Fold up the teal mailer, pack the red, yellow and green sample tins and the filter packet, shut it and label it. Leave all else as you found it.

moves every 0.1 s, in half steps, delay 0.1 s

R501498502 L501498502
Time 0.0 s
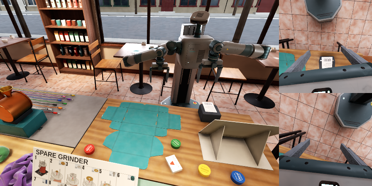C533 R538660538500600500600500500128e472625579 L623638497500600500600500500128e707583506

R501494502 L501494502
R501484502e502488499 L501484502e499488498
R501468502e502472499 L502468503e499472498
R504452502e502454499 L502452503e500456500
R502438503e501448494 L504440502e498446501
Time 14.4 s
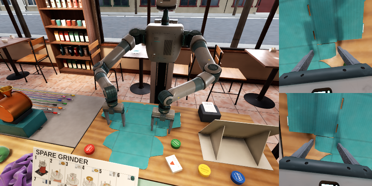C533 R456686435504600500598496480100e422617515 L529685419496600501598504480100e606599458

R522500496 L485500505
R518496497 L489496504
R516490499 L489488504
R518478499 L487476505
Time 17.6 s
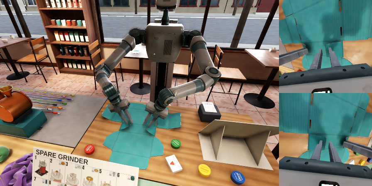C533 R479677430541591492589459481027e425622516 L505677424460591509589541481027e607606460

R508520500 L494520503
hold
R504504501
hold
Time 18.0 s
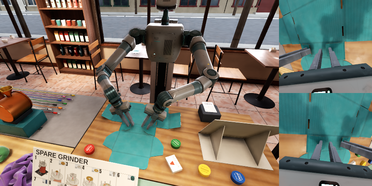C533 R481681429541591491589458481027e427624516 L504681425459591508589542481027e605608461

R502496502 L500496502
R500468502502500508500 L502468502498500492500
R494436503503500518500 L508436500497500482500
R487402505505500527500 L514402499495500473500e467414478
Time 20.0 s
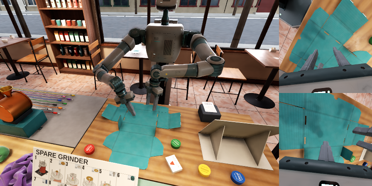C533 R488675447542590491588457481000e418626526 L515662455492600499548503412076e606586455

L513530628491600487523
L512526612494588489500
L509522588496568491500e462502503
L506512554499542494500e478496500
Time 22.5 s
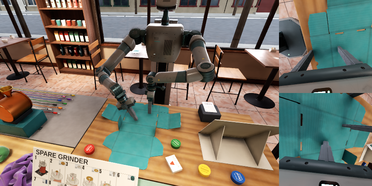C533 R490685446547587488586452482000e420632529 L517685476500600498479498402102e597597458

L495452476
L498476492489498504500
L502506510481498506500e494496501
L504526520477498507500
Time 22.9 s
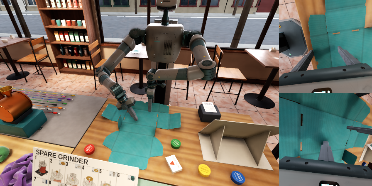C533 R490685446547587488586452482000e420632529 L517678475500600497478497402101e598593457

L502528520477500507500
L502522508484500503500
L498510492
L499494482
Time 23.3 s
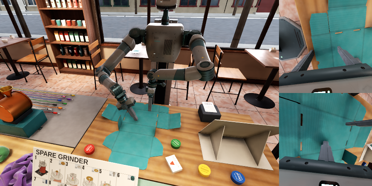C533 R490685446547587488586451482000e420632529 L517683478496599484479484404099e596596458

L499482486
L499464486496500501500
L499452484492500502491
L497446476490500502500
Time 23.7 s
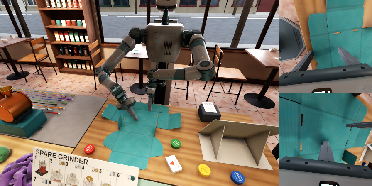C533 R490685446547587488586451482000e420632530 L517681476497599483479483404101e596594457

L493446465491500504485
L492454459491500504500
L490464449488498502484
L490472447486498503500
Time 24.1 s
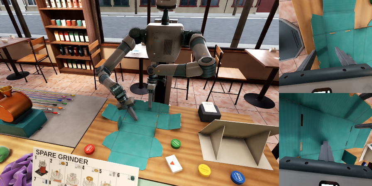C533 R490685446547587488586452482000e420632530 L516672473495598480478479405080e597588456

R504532511 L490480449488498502484
R504528509 L490494451488500502500
R503522507 L490508451488500502484
R503522506 L492524449488500502500e498506500
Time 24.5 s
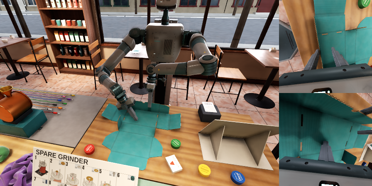C533 R490685446547587488586452482000e420632529 L515668465494596474479473406050e597585456

L492532449490498502492
L493540454490500502500
L494542460492500502500
L497540472
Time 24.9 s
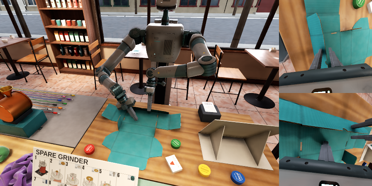C533 R490685446547588489586452482000e420632529 L513673457493595469480468407027e596587456

L498536480
L499532484
hold
hold
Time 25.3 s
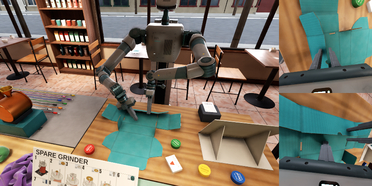C533 R490685446547588489586452482000e421632529 L512676454493594467480466408027e596589456

hold
hold
hold
hold
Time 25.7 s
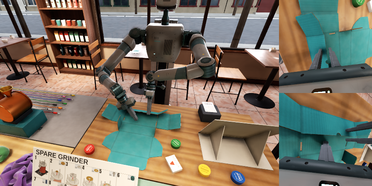C533 R490685446547588489586452482000e421632529 L512677454493594467480467408027e596589456

hold
hold
hold
hold
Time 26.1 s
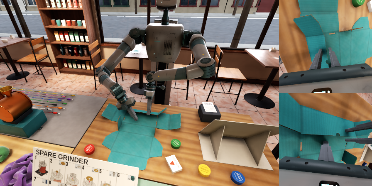C533 R490685446547588489586452482000e421632529 L512677453493594467480466408027e596590456

hold
hold
hold
hold
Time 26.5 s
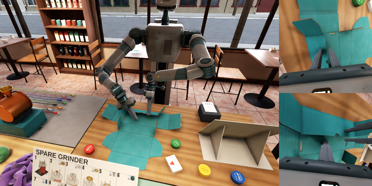C533 R490685446547588489586452482000e420632529 L512678453493594467480466408027e596590457

L502510498
hold
hold
hold
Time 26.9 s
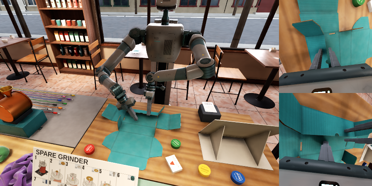C533 R490685446547588489586452482000e420632529 L512678453493594467480466408027e596590457

hold
hold
hold
L505480505
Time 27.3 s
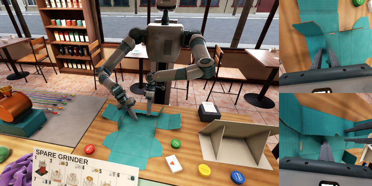C533 R490685446547588489586452482000e420632529 L512678453493594467480466408027e596590457

L511450514504500499500
L529416535516500497500
L550402558527502495500
L567412585537504493500e558442493
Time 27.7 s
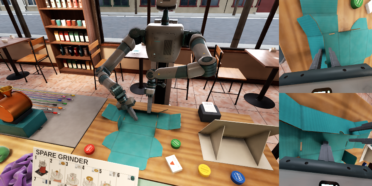C533 R490685446547588489586452482000e420632529 L514671455493595469480469407027e598586456

L578440607539504490500e558460495
Re508510500 L581478623537502491500
L577514624531500492500
L561562592523500493500
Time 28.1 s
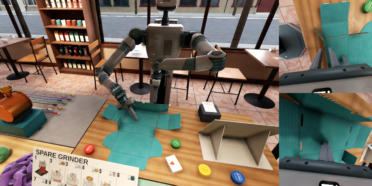C533 R490685446547588489586452482000e420633529 L525660472497599489477489403027e607579455

L547600554
L548588517
L560548494504500499500
L563514467
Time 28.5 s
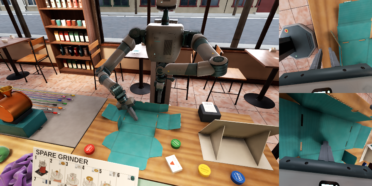C533 R490685446547588489586452482000e421632529 L535673483500600499477499403027e613588456

L557502446500500500506
L537500430500500500500
L518500425500500500505
L496500438
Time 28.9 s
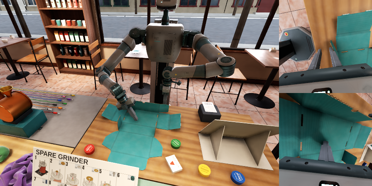C533 R490685446547588489586452482000e421632529 L544675476500600500477500403033e625588457

L483500456500500500515
L466500474
L454498484500500500521
L441498491
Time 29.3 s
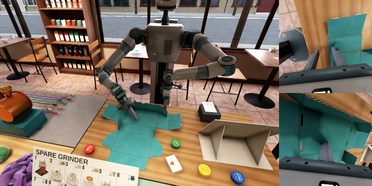C533 R490685446547588489586452482000e421632529 L543675467500600500477500403053e625587457

L429500493498502502509
L436504504
L441500513
L447500519
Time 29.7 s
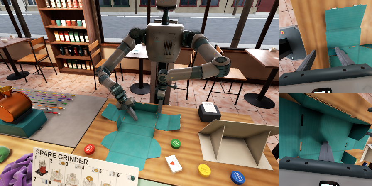C533 R490685446546588489586452482000e420632529 L533675466500600500477500403081e615588456

L454498517500500500487e453502499
L465498509e461498499
L476498501500500500460
L487500498500500500460
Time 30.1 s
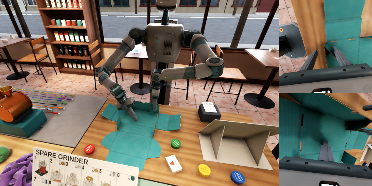C533 R490685446546588489586452482000e420632529 L524675468500600500477500403068e606589456

L496500499500500500461
hold
hold
hold
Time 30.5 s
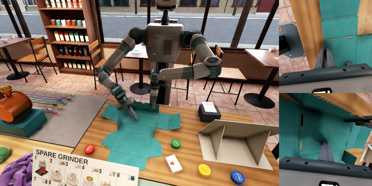C533 R490685446547588489586452482000e420632529 L522675467500600499477499403009e604588456

hold
hold
L503500506
L501500494
L498498478504502501540
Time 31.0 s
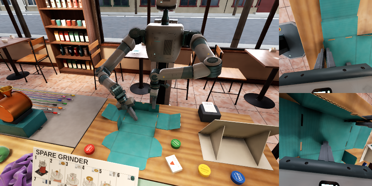C533 R490685446547588489586452482000e420632529 L522675467500600498478498403009e604588456

L493492463502502502540
L491488455500502502540
L493488467500500500527
L497492482500500500500
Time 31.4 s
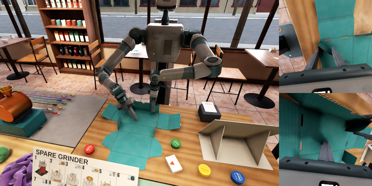C533 R490685446547588489586452482000e421632529 L521674462500600500477500403051e604588456

hold
hold
hold
hold
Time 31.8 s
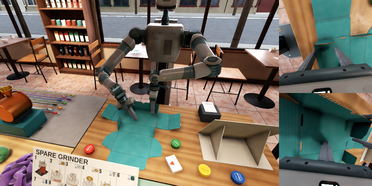C533 R490685446547588489586452482000e421632529 L521673460500600500477500403076e604587456

hold
hold
L502500500
L502502498
hold
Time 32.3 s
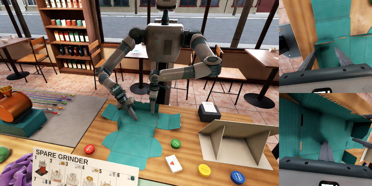C533 R490685446547588489586452482000e421632529 L521673460500600500477500403076e604587456

hold
hold
R495496507503500506500 L502472500
R484468511503504507500 L500446498500494502500
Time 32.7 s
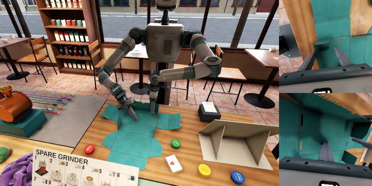C533 R490685446547588489586452482000e421632529 L521673460500600500477500403076e604587456

R468428523511516512500 L494430489499470506500
R454392533518532517500 L486434482498440513490e516468497
R450390548526554519500 L481454477501418518500
R451408561532572518510 L480476469502408520481
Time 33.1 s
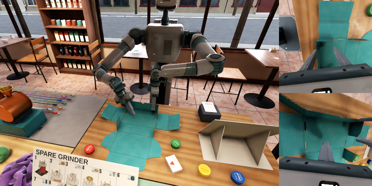C533 R484673450539592491586461468000e416626529 L519663457496600499498499400066e606582455

R456430568534584518507 L477496466506406521500
R464442574534590518500 L477508466507406523483
R474456587530592519504 L475520466509406525500
R489468602526592519508e478476512 L473534467511406524485e514552508
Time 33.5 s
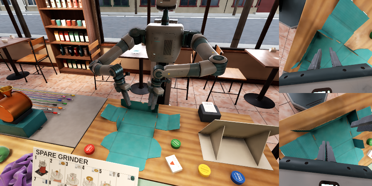C533 R476661462524597493562479424004e410619530 L515662451484599496552505415032e610585455

R505484619524594520500e482484514 L467562466512408522500e500566510
R517496631520594520506e492494510 L463586465512412522491e489582516
R524514634516592521500e493494505 L465594468512424518500e485586519
R525536628512586520505e492482500 L471586475509440515494e486576521
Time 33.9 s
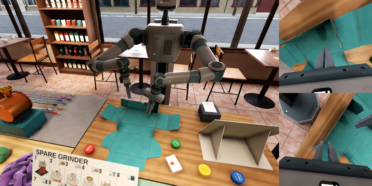C533 R477658482509599496513495401018e407616533 L509673445474596492587520455006e611595457

R518574592509564515500e490482502 L483574485504464509500e487560517
R506602554506538509500e493504516 L493564493e492546514
R479584529 L498542498e496528509
R452546517502506500506 L500522502e497514505
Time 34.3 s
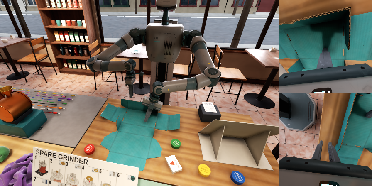C533 R479671496500600499478499402023e405615534 L506685442471595490593526475000e608606460

R432514497 L500522502500500500500
R426504476502500500504
R436500451
R454498440500500500505
